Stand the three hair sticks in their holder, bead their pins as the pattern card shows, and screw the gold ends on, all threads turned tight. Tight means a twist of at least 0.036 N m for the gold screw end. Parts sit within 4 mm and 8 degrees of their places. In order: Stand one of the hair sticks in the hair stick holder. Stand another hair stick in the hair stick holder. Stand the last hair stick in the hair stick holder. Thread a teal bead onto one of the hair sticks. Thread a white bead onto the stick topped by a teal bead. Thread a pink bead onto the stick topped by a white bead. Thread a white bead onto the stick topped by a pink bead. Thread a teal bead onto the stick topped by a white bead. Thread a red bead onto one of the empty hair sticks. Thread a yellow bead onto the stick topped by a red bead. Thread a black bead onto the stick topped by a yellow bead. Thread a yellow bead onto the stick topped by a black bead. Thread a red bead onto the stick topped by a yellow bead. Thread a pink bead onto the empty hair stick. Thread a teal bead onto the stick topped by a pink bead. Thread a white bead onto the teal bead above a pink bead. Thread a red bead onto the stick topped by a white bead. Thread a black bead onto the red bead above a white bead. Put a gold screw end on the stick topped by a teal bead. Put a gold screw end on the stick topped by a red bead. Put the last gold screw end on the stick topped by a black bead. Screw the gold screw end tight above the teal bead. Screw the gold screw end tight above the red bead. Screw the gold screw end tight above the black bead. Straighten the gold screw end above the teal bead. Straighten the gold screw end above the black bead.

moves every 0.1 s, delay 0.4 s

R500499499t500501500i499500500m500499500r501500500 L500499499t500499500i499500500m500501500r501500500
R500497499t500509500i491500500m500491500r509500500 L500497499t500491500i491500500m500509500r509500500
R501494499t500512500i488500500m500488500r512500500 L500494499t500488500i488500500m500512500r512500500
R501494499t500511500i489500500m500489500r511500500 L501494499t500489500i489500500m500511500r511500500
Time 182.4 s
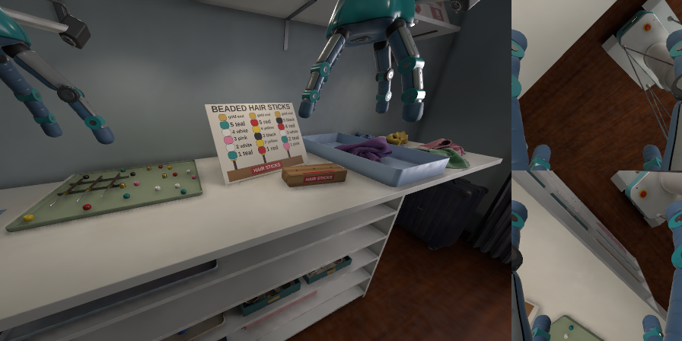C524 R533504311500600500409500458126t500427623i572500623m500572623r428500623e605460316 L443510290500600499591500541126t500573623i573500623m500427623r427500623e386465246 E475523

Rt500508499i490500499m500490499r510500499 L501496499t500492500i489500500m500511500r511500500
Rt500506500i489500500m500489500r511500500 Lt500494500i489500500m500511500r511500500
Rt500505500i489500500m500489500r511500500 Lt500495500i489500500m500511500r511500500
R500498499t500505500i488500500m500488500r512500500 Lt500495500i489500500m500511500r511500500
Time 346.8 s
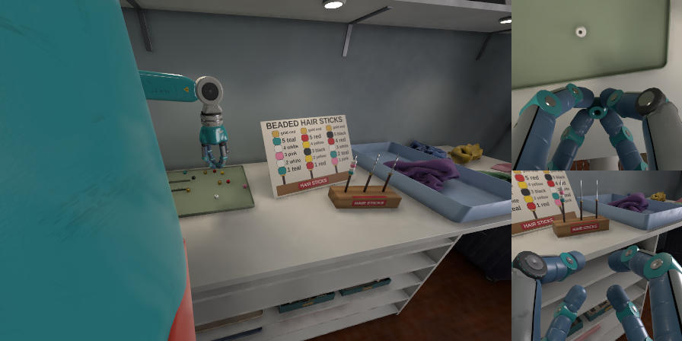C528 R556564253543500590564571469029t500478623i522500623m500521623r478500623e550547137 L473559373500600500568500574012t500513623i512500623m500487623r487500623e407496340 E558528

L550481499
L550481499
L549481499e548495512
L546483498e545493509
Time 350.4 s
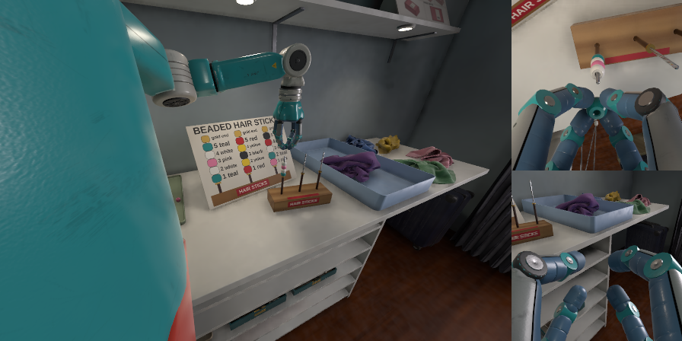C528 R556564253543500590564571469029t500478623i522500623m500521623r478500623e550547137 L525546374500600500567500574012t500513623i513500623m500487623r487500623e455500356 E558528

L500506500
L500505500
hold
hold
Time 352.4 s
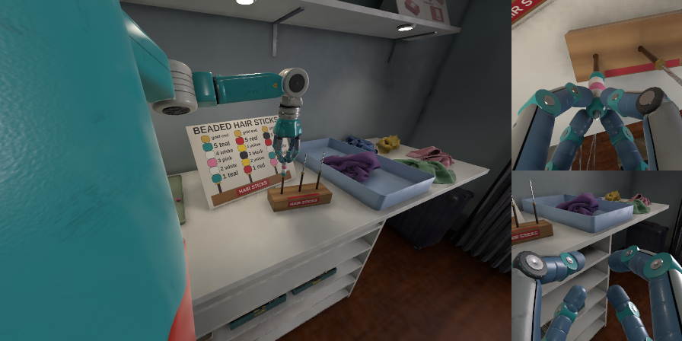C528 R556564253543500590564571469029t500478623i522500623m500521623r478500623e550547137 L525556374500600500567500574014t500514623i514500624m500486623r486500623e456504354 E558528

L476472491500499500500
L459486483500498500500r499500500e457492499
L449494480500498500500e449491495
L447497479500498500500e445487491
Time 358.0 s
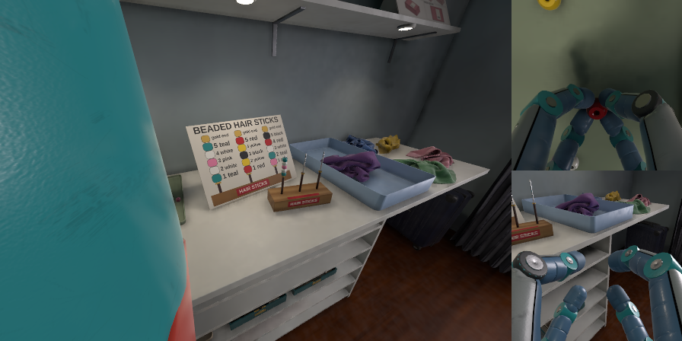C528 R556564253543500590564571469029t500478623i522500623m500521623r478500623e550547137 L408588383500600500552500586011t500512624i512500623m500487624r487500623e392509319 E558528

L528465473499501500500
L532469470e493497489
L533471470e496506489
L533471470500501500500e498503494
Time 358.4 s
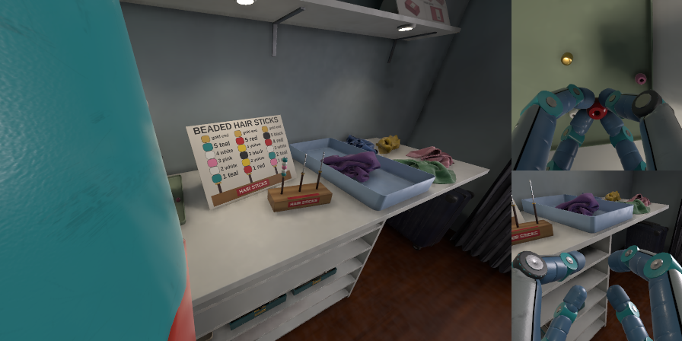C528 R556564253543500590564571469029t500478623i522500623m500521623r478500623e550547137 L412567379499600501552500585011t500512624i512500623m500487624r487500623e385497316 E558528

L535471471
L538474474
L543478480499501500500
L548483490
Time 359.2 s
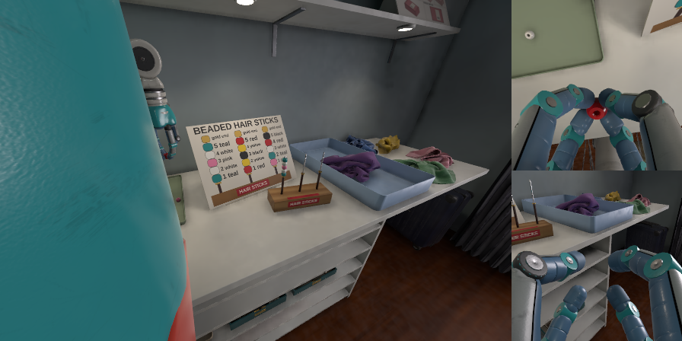C528 R556564253543500590564571469029t500478623i522500623m500521623r478500623e550547137 L443544357499600500554500584011t500512624i512500623m500487624r487500623e383492315 E558528

L552499512500501500500
L551498512
L550497511500501499500
L551498511
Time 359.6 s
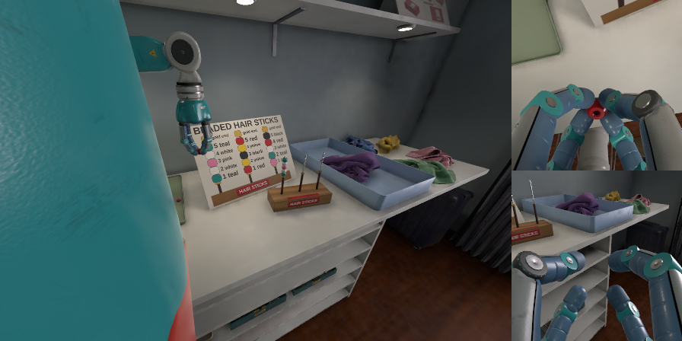C528 R556564253543500590564571469029t500478623i522500623m500521623r478500623e550547137 L466542359499600500556501583011t500512624i512500623m500487624r487500623e396490333 E558528

L551499511i493499497m499509495r507499497
L552499511500501499500
L553498511
L552498511501501499500
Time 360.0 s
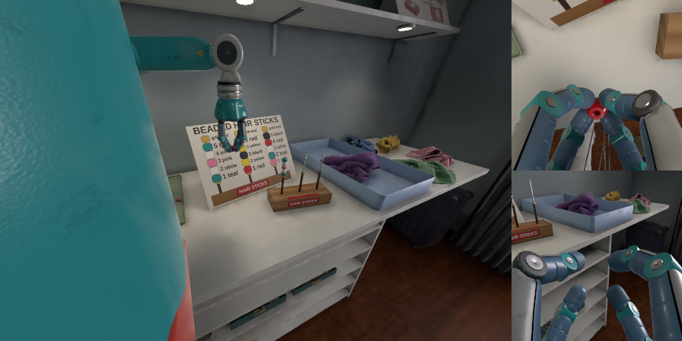C528 R556564253543500590564571469029t500478623i522500623m500521623r478500623e550547137 L488542364499600500557501582011t500512624i512500623m500487624r487500623e415487348 E558528

L552498511501502499500
L553498511
L552498511500501500500
L548498510
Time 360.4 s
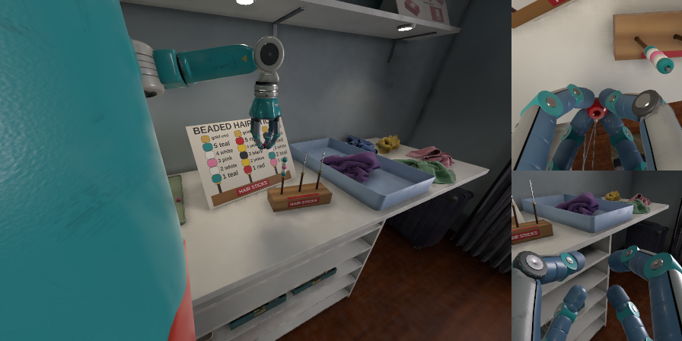C528 R556564253543500590564571469029t500478623i522500623m500521623r478500623e550547137 L511542369499600499558501581011t500512624i512500623m500487623r487500623e438496355 E558528

L541498508
L525498505501501499500
L509499501
L500499500
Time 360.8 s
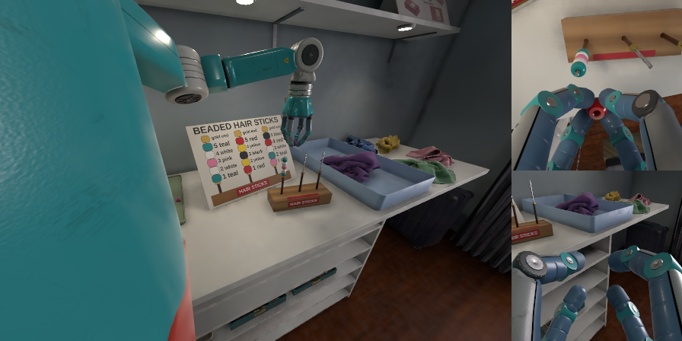C528 R556564253543500590564571469029t500478623i522500623m500521623r478500623e550547137 L533542373499600499560501580011t500512624i512500623m500487623r487500623e462498356 E558528

hold
L499499501
L500508507
L501518514
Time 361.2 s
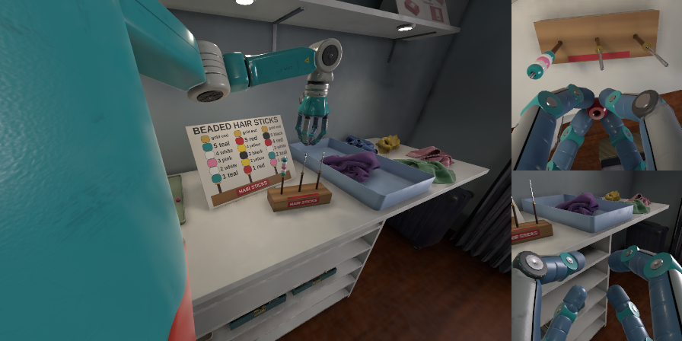C528 R556564253543500590564571469029t500478623i522500623m500521623r478500623e550547137 L543542375499600500561500580011t500512624i512500623m500487623r487500623e474497354 E558528

L502518512
L501511504
L500507500
L499507499
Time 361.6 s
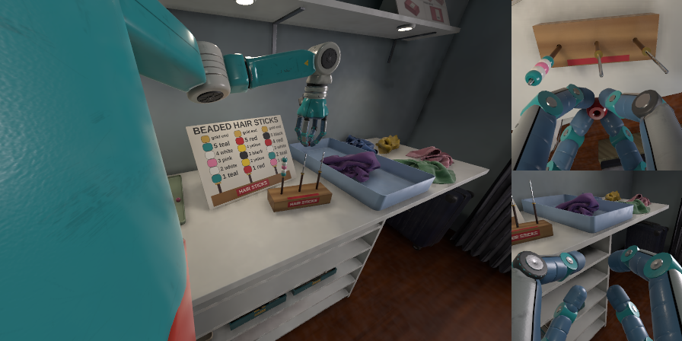C528 R556564253543500590564571469029t500478623i522500623m500521623r478500623e550547137 L543545377499600500561500580011t500512624i512500623m500487623r487500623e474498354 E558528

L499506500
L499506500
hold
L499501499
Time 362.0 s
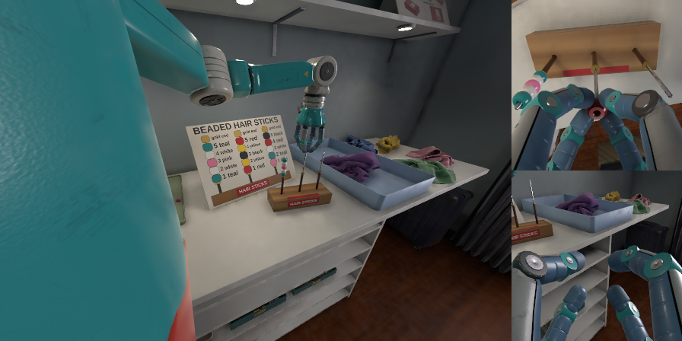C528 R556564253543500590564571469029t500478623i522500623m500521623r478500623e550547137 L543550380499600500561500580011t500512624i512500623m500487623r487500623e476499353 E558528

hold
hold
L499510499
L498522499
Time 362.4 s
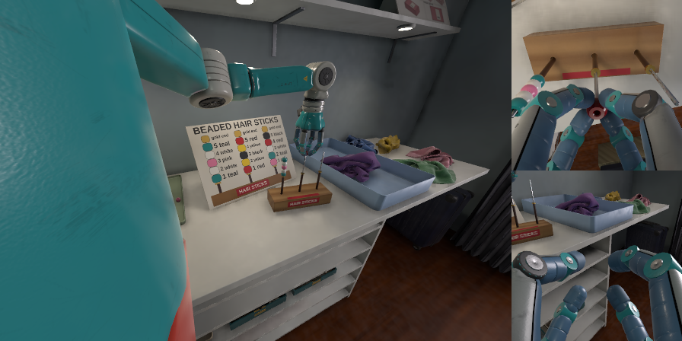C528 R556564253543500590564571469029t500478623i522500623m500521623r478500623e550547137 L543552380499600500561500580011t500512624i512500623m500487623r487500623e476500353 E558528

L497529498e501516494
L498529498
L498525498
L498517499
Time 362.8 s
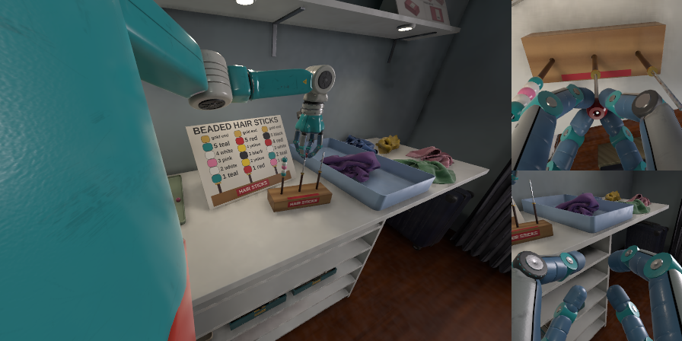C528 R556564253543500590564571469029t500478623i522500623m500521623r478500623e550547137 L543556379499600500561500580011t500512624i512500623m500487623r487500623e476501352 E558528

L498509499
hold
hold
hold
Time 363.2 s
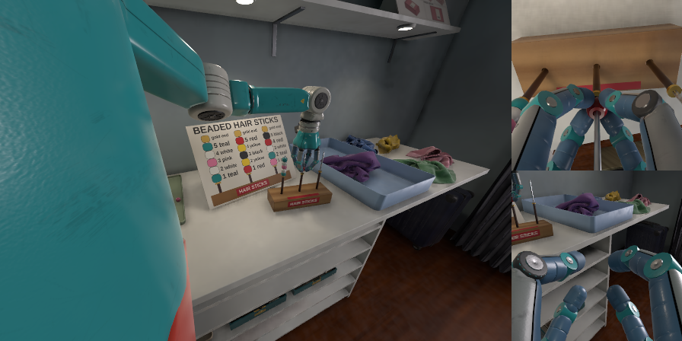C528 R556564253543500590564571469029t500478623i522500623m500521623r478500623e550547137 L542567379499600500561500580011t500512624i512500623m500487623r487500623e476507350 E558528

L500498500t500496498i495499497m499507497r506499497
Lt500499499i498500499m500502499r502500499
L500497500t500501500i501500500m500499500r499500500
Lt500502500i502500500m500498500r498500500
L499495500t500503500i503500500m500497500r497500500
L499491500t500504500i504500500m500496500r496500500
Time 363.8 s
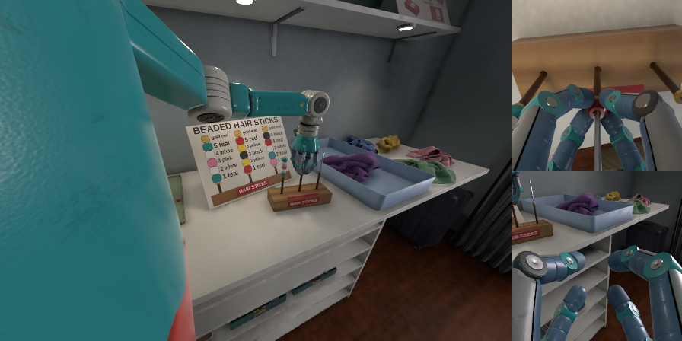C528 R556564253543500590564571469029t500478623i522500623m500521623r478500623e550547137 L542569379499600500561500580011t500512624i512500623m500487623r487500623e476508349 E558528

L499477499t500506500i506500500m500495500r495500500
L500462499r497500500
L498451500
L493449500
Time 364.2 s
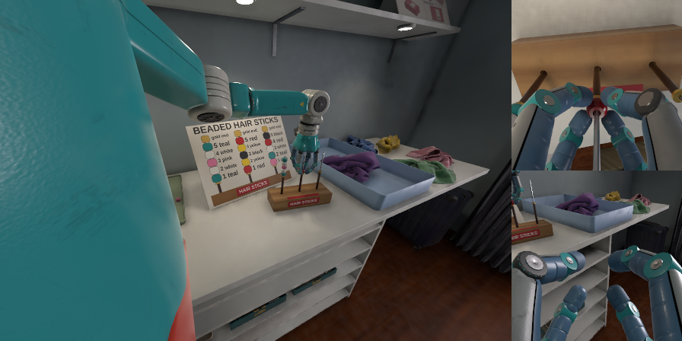C528 R556564253543500590564571469029t500478623i522500623m500521623r478500623e550547137 L542568379499600500561500580016t500514624i514500623m500485624r485500623e476507350 E558528

L477459499499502500500
L459474499500504500500e460493509
L447484500500505501500e449496506
L445489500500506501500
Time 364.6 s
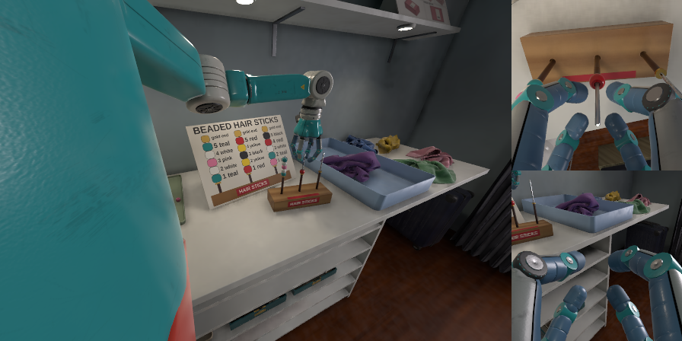C528 R556564253543500590564571469029t500478623i522500623m500521623r478500623e550547137 L542554379500600501560500580026t500520624i519500623m500480624r481500623e474502353 E558528

L446492500500506500500
L446492500500506500500
L446492500500505501500
L445492500500505501500
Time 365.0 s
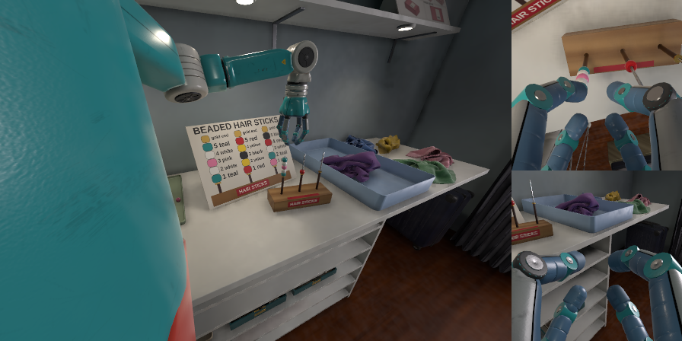C528 R556564253543500590564571469029t500478623i522500623m500521623r478500623e550547137 L527542379499600501564500577027t500520624i520500624m500480624r481500623e459497356 E558528

L446492499500505500500
L447491500500506500500
L452492500500505501500
L459494499499505501500e470485483
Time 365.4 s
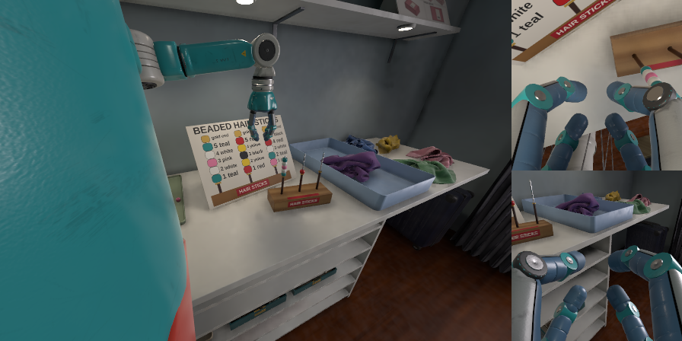C528 R556564253543500590564571469029t500478623i522500623m500521623r478500623e550547137 L503539379499600501570500571027t500520624i520500624m500480624r481500623e435490355 E558528

L459495499499505501500e468510481
L451495500500505501500e463519475
L446492500500505501500
L444491499500505501500
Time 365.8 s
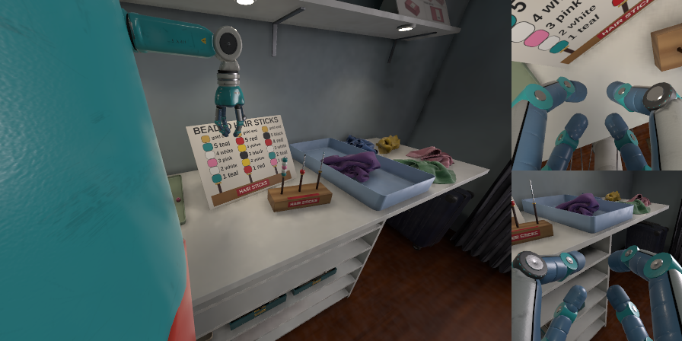C528 R556564253543500590564571469029t500478623i522500623m500521623r478500623e550547137 L481535379499600502576499565027t500520624i520500624m500480624r481500623e416474349 E558528

L445492500500505501500
L446492501500505501500
L446494503500505501500
L447500506501506501500
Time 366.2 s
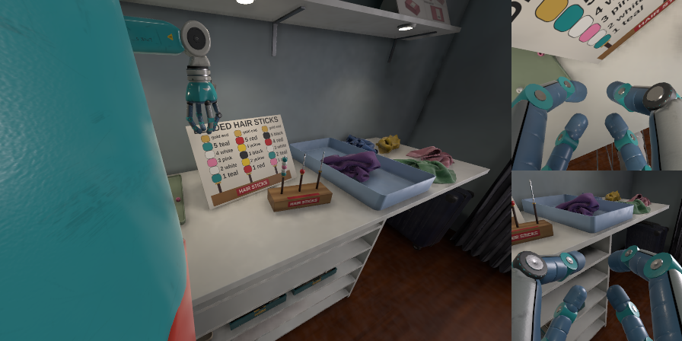C528 R556564253543500590564571469029t500478623i522500623m500521623r478500623e550547137 L461533379499600502581500559027t500520624i520500624m500480624r481500623e401479339 E558528

L450508512501507501500
L454517519500507501500
L458523523500508501500
L459526524500508500500
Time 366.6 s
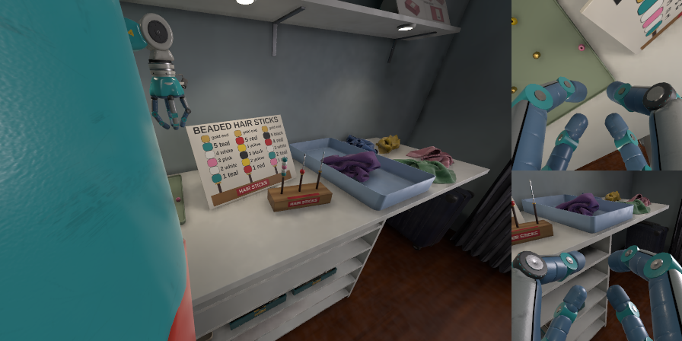C528 R556564253543500590564571469029t500478623i522500623m500521623r478500623e550547137 L437530380499600502585500553027t500520624i520500624m500480624r481500623e389484326 E558528

L462530522501507500500
L470538517501507501500
L477545513501506501500
L484548510501505500500
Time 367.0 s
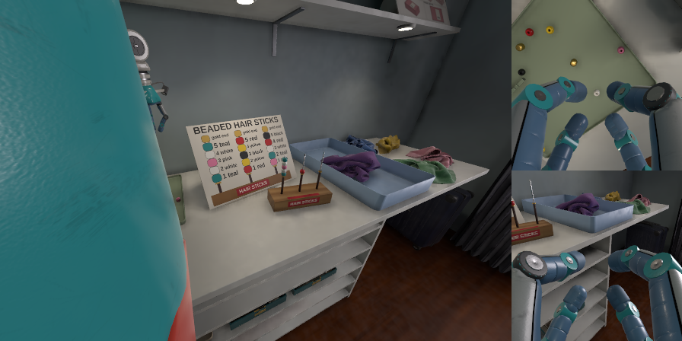C528 R556564253543500590564571469029t500478623i522500623m500521623r478500623e550547137 L417536387498600503590501544027t500520624i520500624m500480624r481500623e386487321 E558528

L486551508501505500500
L487552508501505501500
L487550508501505501500
L489545507501505500500
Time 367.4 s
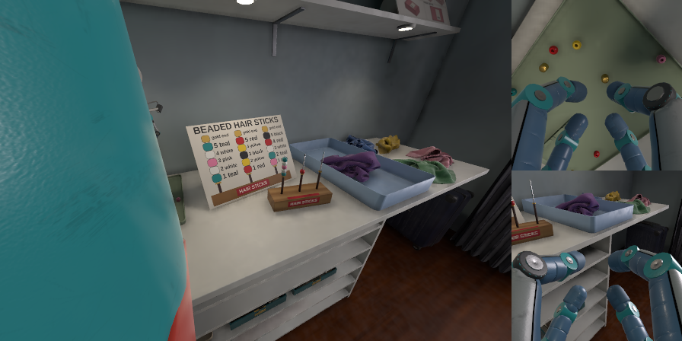C528 R556564253543500590564571469029t500478623i522500623m500521623r478500623e550547137 L403553395498600503594501534027t500520624i520500624m500480624r481500623e388492323 E558528

L491535505
L495518502500502500500
hold
hold
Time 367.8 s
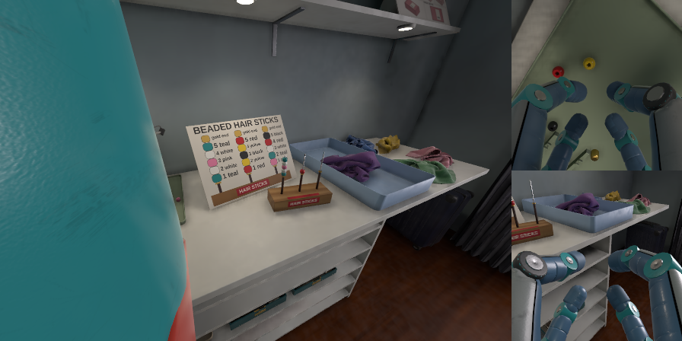C528 R556564253543500590564571469029t500478623i522500623m500521623r478500623e550547137 L397575398498600504596501527027t500520624i520500624m500480624r481500623e395502327 E558528

hold
hold
hold
hold
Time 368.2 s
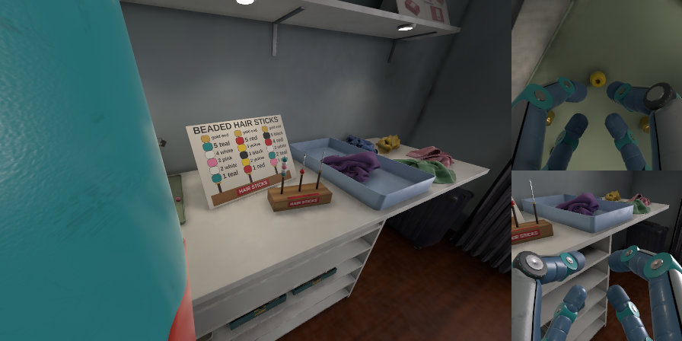C528 R556564253543500590564571469029t500478623i522500623m500521623r478500623e550547137 L395585399499600504597500523027t500520624i520500624m500480624r481500623e400507330 E558528

L500498501
hold
L500499500
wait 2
L500499499500505501500
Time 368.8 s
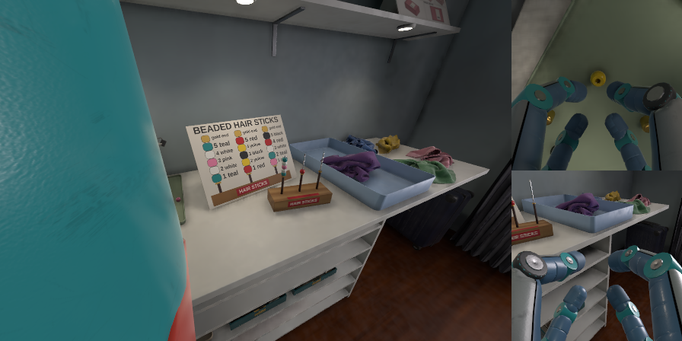C528 R556564253543500590564571469029t500478623i522500623m500521623r478500623e550547137 L395585400498600504597501524027t500520624i520500624m500480624r481500623e400507330 E558528

L500500499500513501500
L500500499500517501500
L500500500500517501500
L500499500500511501500
hold
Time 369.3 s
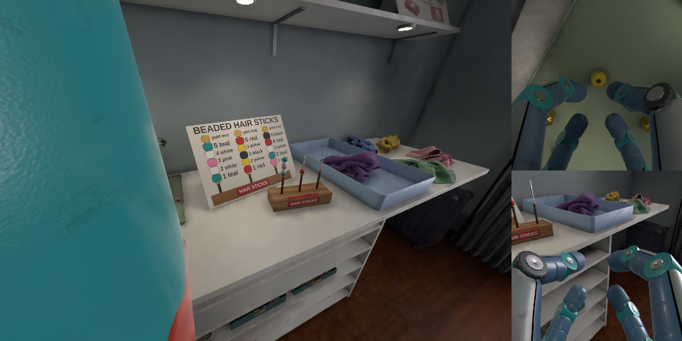C528 R556564253543500590564571469029t500478623i522500623m500521623r478500623e550547137 L395585399498600504598501521027t500520624i520500624m500480624r481500623e400507330 E558528

L500499499500501500500
hold
L500500500
L501508501
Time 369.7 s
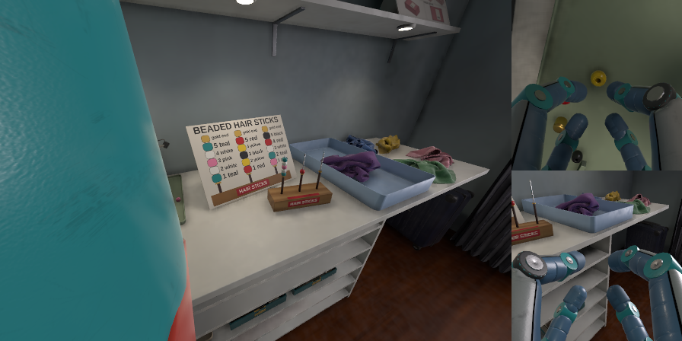C528 R556564253543500590564571469029t500478623i522500623m500521623r478500623e550547137 L395585399497600505600503499027t500520624i520500624m500480624r481500623e400506330 E558528

L501517502
L501520502
L500518501
L500516500
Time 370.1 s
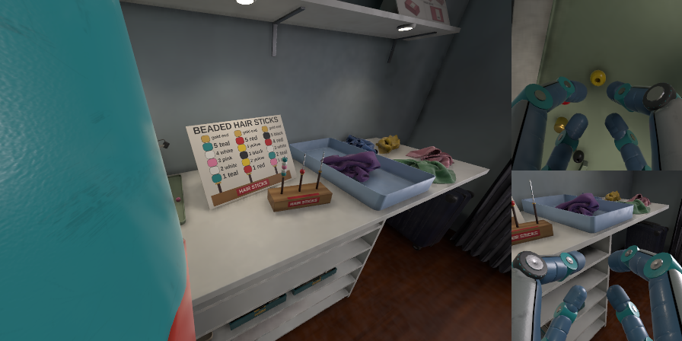C528 R556564253543500590564571469029t500478623i522500623m500521623r478500623e550547137 L395585399498600505600503498027t500520624i520500624m500480624r481500623e400506329 E558528

L499515500
L500509501
L500503500
hold
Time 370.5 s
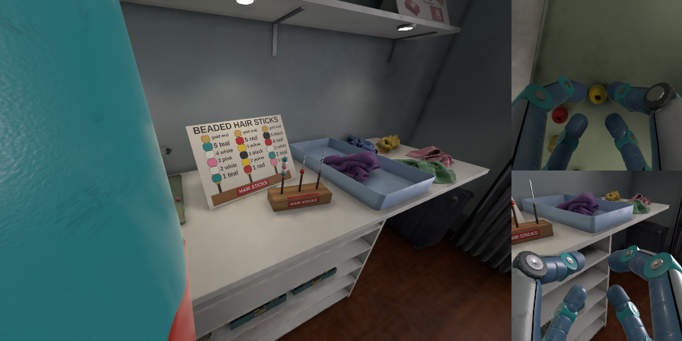C528 R556564253543500590564571469029t500478623i522500623m500521623r478500623e550547137 L395593400498600504600502498027t500520624i520500624m500480624r481500623e405510332 E558528

L500499500500500499500
hold
L500499500t500500499
Lt500496500i497500500m500504500r503500500
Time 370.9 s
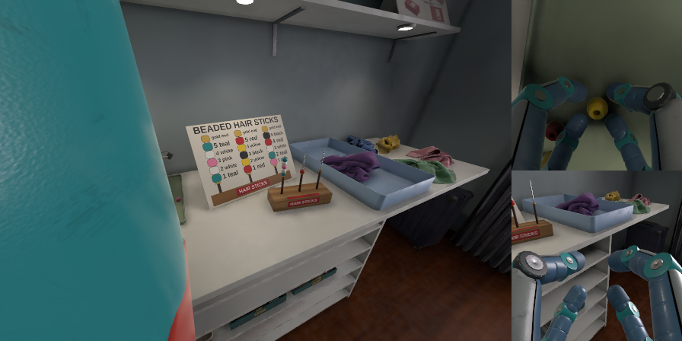C528 R556564253543500590564571469029t500478623i522500623m500521623r478500623e550547137 L395598400498600504600503498027t500520624i520500624m500480624r481500623e409513334 E558528

Lt500494500i494500500m500506500r505500500
Lm500506500r505500500
Lt500494500i494500500m500507500r506500500
Lt500494500i494500500m500507500r506500500
